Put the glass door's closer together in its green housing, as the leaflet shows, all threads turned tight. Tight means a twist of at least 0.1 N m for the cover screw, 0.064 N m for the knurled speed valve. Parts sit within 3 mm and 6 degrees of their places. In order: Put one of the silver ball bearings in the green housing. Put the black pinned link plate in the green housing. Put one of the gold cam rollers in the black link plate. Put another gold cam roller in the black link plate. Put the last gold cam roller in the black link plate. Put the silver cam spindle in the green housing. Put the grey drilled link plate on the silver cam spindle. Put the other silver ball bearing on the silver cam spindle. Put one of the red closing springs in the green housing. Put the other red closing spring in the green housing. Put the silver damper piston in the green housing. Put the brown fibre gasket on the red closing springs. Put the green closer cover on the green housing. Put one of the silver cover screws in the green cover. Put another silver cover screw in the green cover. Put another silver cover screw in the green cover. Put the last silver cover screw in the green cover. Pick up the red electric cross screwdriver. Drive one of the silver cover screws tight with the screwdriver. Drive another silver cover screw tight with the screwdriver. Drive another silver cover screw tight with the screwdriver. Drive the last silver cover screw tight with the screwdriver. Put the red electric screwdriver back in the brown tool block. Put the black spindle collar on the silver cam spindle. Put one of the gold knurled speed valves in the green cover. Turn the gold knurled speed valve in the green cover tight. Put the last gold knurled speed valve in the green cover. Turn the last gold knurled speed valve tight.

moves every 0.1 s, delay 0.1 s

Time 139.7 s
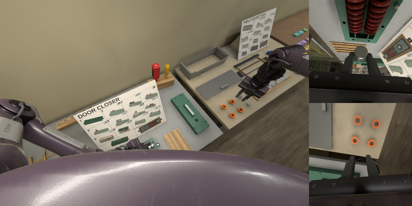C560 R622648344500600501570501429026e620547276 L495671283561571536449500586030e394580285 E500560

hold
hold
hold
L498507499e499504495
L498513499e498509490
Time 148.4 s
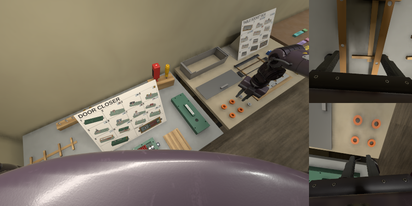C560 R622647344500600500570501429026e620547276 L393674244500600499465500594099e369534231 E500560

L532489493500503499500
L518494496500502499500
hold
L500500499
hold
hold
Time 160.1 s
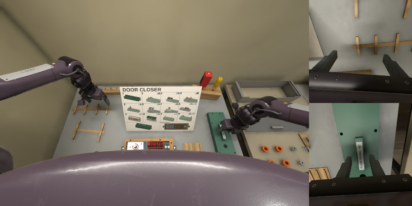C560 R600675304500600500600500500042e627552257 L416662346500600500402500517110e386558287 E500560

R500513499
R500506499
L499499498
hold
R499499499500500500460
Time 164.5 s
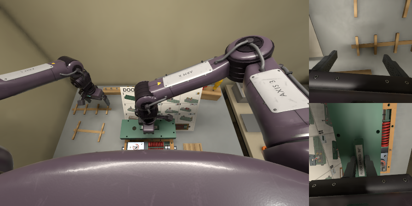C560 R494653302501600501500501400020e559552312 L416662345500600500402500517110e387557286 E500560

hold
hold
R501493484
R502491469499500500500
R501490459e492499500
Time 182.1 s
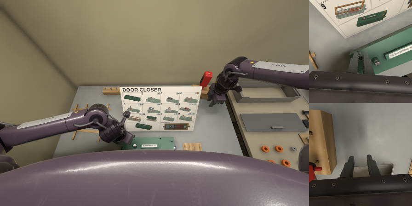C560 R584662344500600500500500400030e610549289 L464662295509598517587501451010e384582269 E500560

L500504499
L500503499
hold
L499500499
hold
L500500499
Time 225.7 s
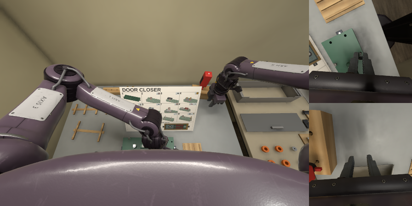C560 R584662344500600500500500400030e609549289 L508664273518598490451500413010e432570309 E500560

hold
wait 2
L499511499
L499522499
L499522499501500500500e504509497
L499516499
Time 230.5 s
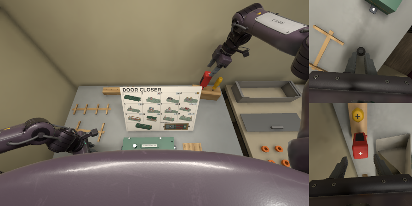C560 R579628378479598502490499401062e592541303 L419662279506600503542500409018e368548237 E500560

L450499486499485502500
L451499485499485503500
L451499482498484503500
L453499482498485502500e507494479
L460499484499488501500e506499483
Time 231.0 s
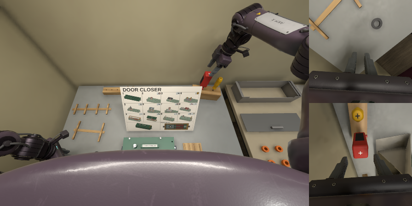C560 R579628378479598502490500401062e592541304 L391662271501600502567500426018e371542217 E500560

L470499488499490501500
L484500492
L496500497500499501500
hold
hold
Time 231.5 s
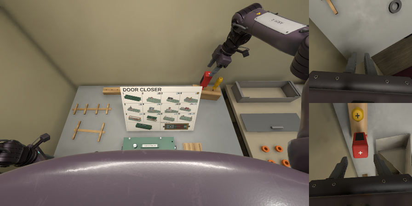C560 R579628378479598502490500401062e592541304 L377662266500600500577500437018e373541211 E500560

hold
R501499498
hold
L502499499
hold
hold
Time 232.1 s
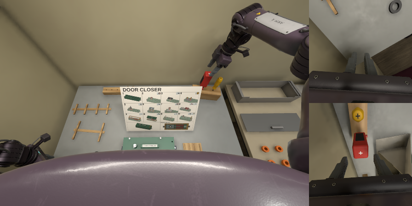C560 R579628378479598502490500401062e592541304 L377662266500600500577500436018e373541211 E500560

hold
R501509498501502500500
R501520497501503501500
R502528497
R502530499
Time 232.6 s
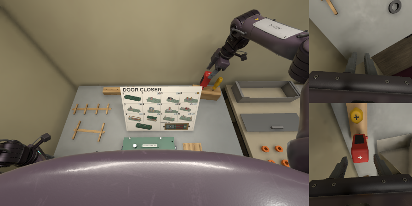C560 R580634378479598503487500401062e593544303 L377662266500600500577500436018e373541211 E500560

R500530499
R500528498
R500521498
R501513498 L501499498
R501506498
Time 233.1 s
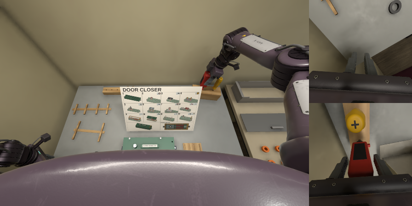C560 R580649378479598503487500401062e589553305 L377662266500600500577500436018e373541211 E500560

hold
R501500498
R501500498500500500460
R500499498500500500460
R500499498500500500460
Re498497501
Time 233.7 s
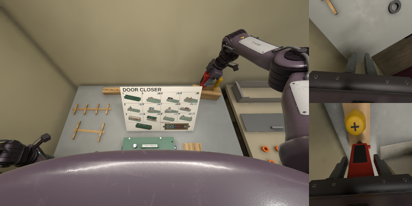C560 R580650378479598503487500401062e588554305 L377662266500600500577500436018e373541211 E500560

hold
R501499498500500500460
R501499498500500500460
R501499498500500500490
R501499498500500500490
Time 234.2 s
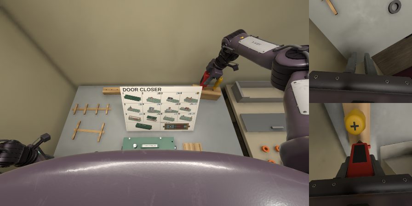C560 R580650378479598503487500401042e588553305 L377661266500600500577500436018e373541211 E500560

R501499498500500500490
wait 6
R502499497
hold
hold
hold
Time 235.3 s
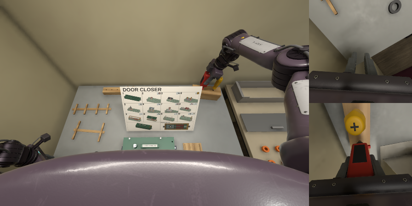C560 R580650378478598503487500401042e589553305 L377661266500600500577500436018e373541211 E500560

R502490497
R502481497
R501472498
R501468498
R500467498
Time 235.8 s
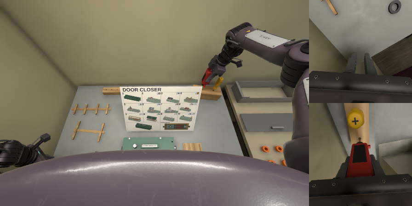C560 R580641378479598503487500401042e591548304 L377661266500600500577500436018e373541210 E500560

R499469497
R493466496500498500500
R486462493500497500500
R474462488500494500500
R464465484500491500500
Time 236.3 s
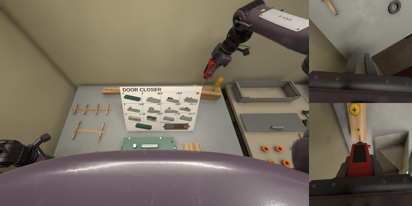C560 R575623376479598502491500400042e595538301 L377661266500600500577500436018e373541210 E500560

R460466482500490500500e497478498
R460467481500490501500e495476498
R460468481500490501500e492475498
R461468480500490500500e488475499
R462467479500489500500e487476499
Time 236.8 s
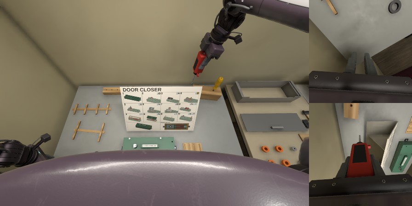C560 R553605367479598499510501400042e595526299 L377662266500600500577500436018e373541211 E500560

R463467478499489500500e485475498
R463467477499490501500e485475497
R463467477500490501500e483473495
R463469476500490500500e482476496
R463473474500489500500e483482498
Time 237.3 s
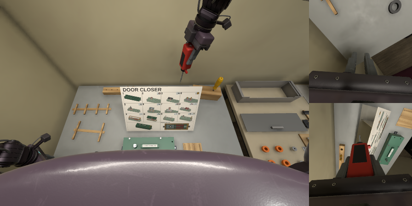C560 R532588356480598494530500404042e588511296 L378661266500600500577500436018e374541211 E500560

R461482472500488501500e484489501
R459492469500488501500e484495503
R459503468500488500500e483499506
R461512468500488500500e483503509
R464520469500488501500e484508511
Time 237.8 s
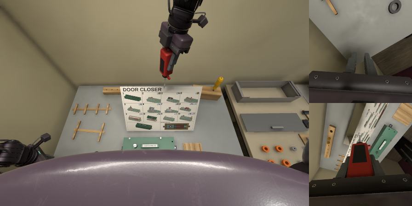C560 R509583340482598490550500414042e580506297 L378661266500600500577500436018e374541211 E500560

R467525469500489501500e483511512
R468527468500490501500e481511512
R469527468500490500500e478515514
R469527467500489500500
R469527466500489501500
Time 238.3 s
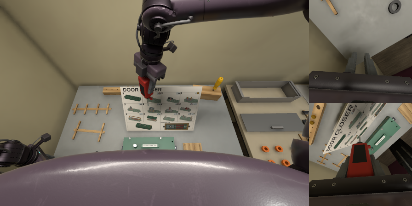C560 R489599323484598486567500426042e570512304 L378662266500600500577500436018e374541211 E500560

R470526466500489501500
R472526465500490500500
R472526464500490500500
R473527464500490501500
R475528467500490501500
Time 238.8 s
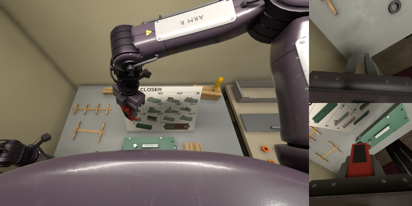C560 R472614304487598483581500442042e554520309 L378662266500600500577500436018e374541211 E500560

R479530470500491500500
R487529480500495500500e473515499
R496525491500498500500
R501514497
R502504499
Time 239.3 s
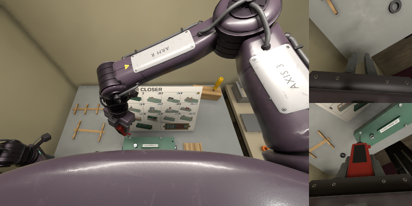C560 R464630294490598481587500451042e540529310 L378662267500600500577500436018e375541211 E500560

hold
hold
R502503498501500500500
R503508498
R503507498501500499500
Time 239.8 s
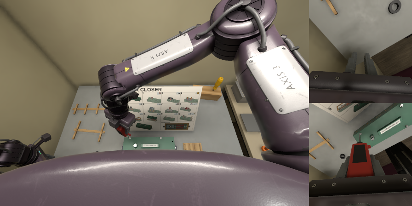C560 R464632294489598482587500451042e540530310 L378662267500600500577500436018e374541211 E500560

R502503499
R502502499
R502503499
R501503499
R501504500
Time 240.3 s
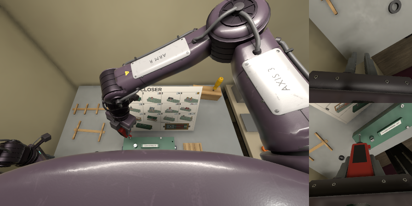C560 R465635294490598482587500451042e539532310 L378662267500600500577500436018e374541211 E500560

R502504500
hold
hold
R501505500
hold
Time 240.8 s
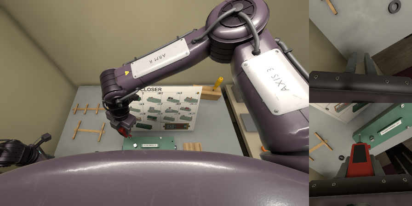C560 R464635294490598482587500451042e538533310 L378662267500600500577500436018e374541212 E500560

hold
hold
hold
hold
R502504500
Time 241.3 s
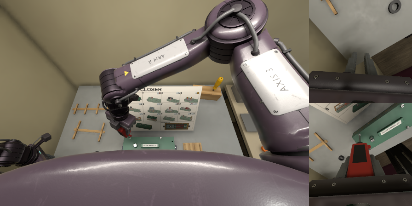C560 R464635294490598482587499451042e538533310 L378662267500600500577500436018e374541212 E500560

hold
R502504500
hold
R502504499
hold
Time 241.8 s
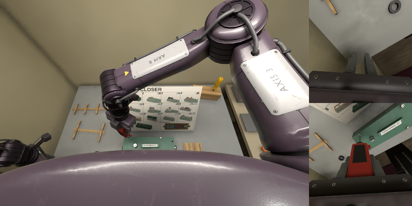C560 R464636294490598482587499451042e538533310 L378662267500600500577500436018e374541212 E500560

R502504500
hold
R502504500
hold
hold
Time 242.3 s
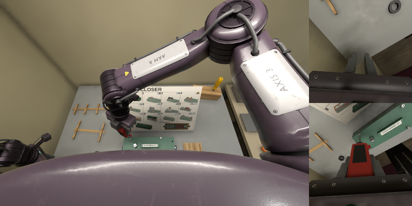C560 R464636294490598482587500451042e538533310 L378662267500600500577500436018e374541212 E500560

R502504500
R502504500
hold
hold
R502504500
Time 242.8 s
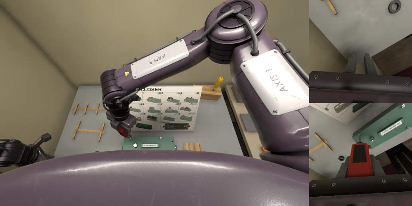C560 R464636294490598482587500451042e538533310 L378662267500600500577500436018e374541212 E500560

hold
R502504500
hold
R502504500
hold
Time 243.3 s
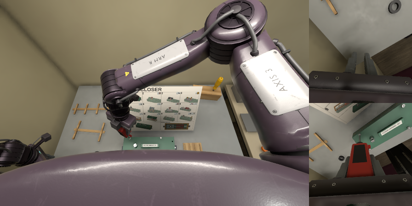C560 R464636294490598482587500451042e538533310 L378662267500600500577500436018e374541212 E500560

hold
R502504500
hold
hold
R502505500
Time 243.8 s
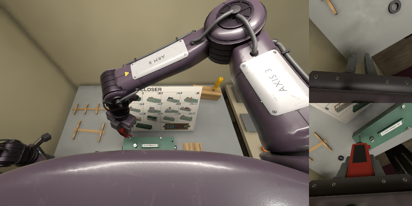C560 R464636294490598481588500452042e538533310 L378662267500600500577500436018e374541212 E500560

hold
hold
hold
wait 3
R502502500501501501500
R502499500501500501500
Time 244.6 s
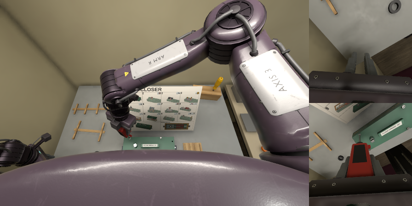C560 R464636294490598481588500452042e538533310 L378662267500600500577500436018e374541212 E500560

R502496500502498501500
R501493500
R501494500502499500500
R501497498
hold
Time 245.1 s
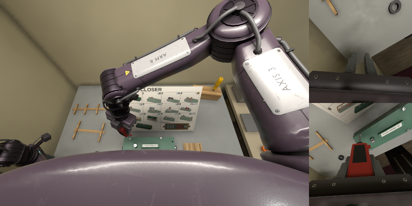C560 R465635294490598483589501454042e539532310 L378661267500600500577500436018e374541211 E500560

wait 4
R502499499
hold
hold
hold
R501489498
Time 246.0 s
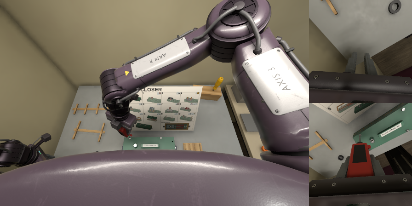C560 R465635294490598483589501455042e539532310 L378662267500600500577500436018e374541211 E500560

R501481495
R501482486
R501488476499501500500e498494498
R502491467499502500500e496496498
R501492461500502500500
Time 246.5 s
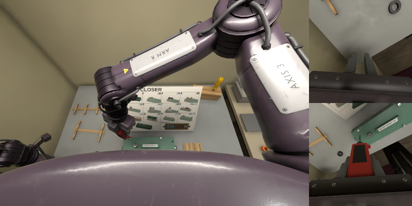C560 R465629288490598483589501454042e539528309 L378661266500600500577500436018e374541211 E500560

R501496465500502500500
R501500473
R501507484499501500500
R501512493
R501508498
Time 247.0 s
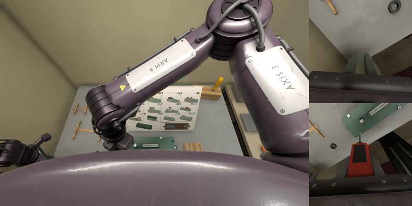C560 R465629273490598482587500451042e536530309 L378662267500600500577500436018e374541212 E500560

R501502499
hold
hold
R502503498501500500500
R502508499501500499500
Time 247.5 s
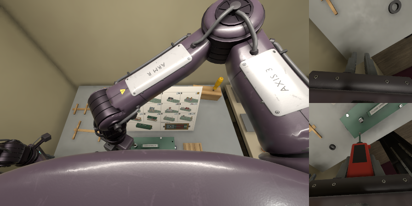C560 R464631273490598482587500451042e535532309 L378662267500600500577500436018e374541211 E500560

R501507500
R501503500
R501502499
R501502498
R502504499
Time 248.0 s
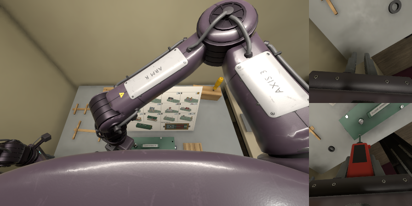C560 R465635273491598483587500451042e534534309 L378662267500600500577500436018e374541211 E500560

R502505500
R502506500
hold
hold
hold
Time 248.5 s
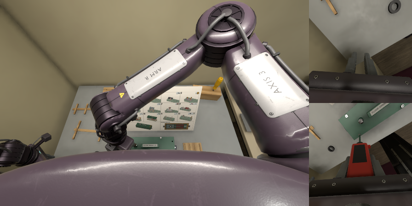C560 R464635273490598482587500451042e533534309 L378662267500600500577500436018e374541212 E500560

hold
hold
R502506499
hold
hold
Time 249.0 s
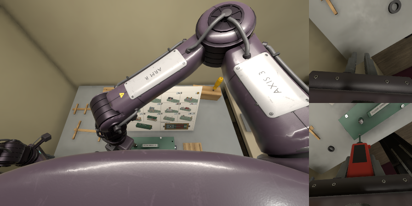C560 R464635273491598482587500451042e533534309 L378662267500600500577500436018e374541212 E500560

hold
hold
hold
hold
R502505500
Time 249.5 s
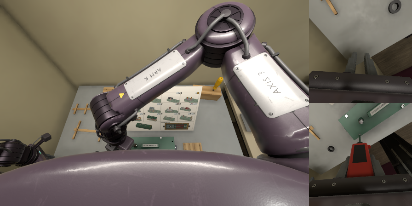C560 R464636273491598482587500451042e533534309 L378662267500600500577500436018e374541212 E500560

hold
hold
hold
R502505499
hold
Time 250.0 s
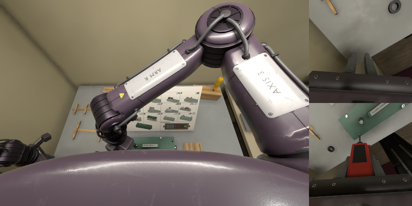C560 R464636273491598482587499451042e533535309 L378662267500600500577500436018e374541212 E500560

hold
hold
hold
R502504500
hold
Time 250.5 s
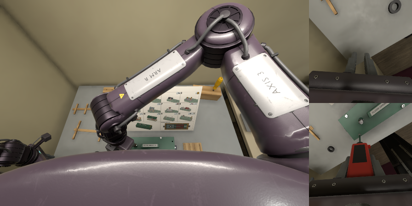C560 R464636273491598482587500451042e533535309 L378662267500600500577500436018e374541212 E500560

R502504500
hold
hold
R502504500
hold
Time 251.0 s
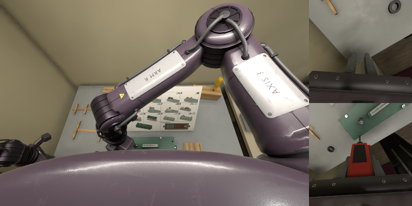C560 R464636273491598482587499451042e533535309 L378662267500600500577500436018e374541212 E500560

R502505500
hold
hold
hold
hold
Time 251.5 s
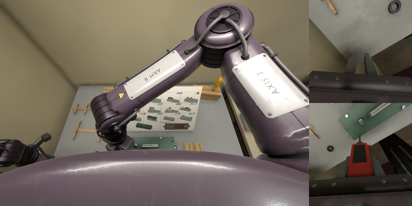C560 R464636273491598482588499453042e533535309 L378662267500600500577500436018e374541212 E500560

hold
hold
hold
R502506500
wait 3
R502503500501501501500
R502500500501499501500
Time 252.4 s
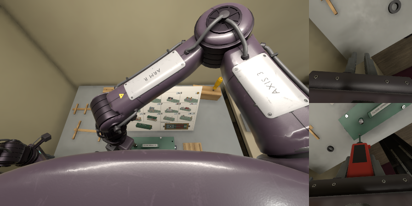C560 R464636273491598482588500453042e533535309 L378662267500600500577500436018e374541212 E500560

R502497500501498501500
R502494500502498501500
R501494499
hold
hold
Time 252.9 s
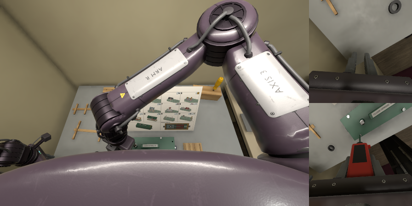C560 R465635273490598483589501455042e534533309 L378661267500600500577500436018e374541211 E500560

hold
R503486499499499500500
R508475499499497500500e510483500
R522476499500494500500e517480500
R537484498500490500500
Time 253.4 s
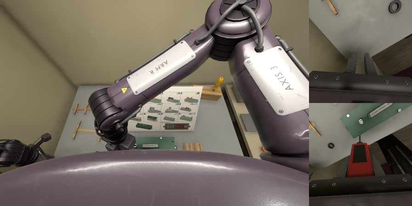C560 R467628273491598482591501458042e537530309 L378662267500600500577500436018e374541211 E500560

R548490498500486500500
R554493498500484499500
R556495498500483499500
R554496498500483499500e538487496
R548500499500485499500e532488494
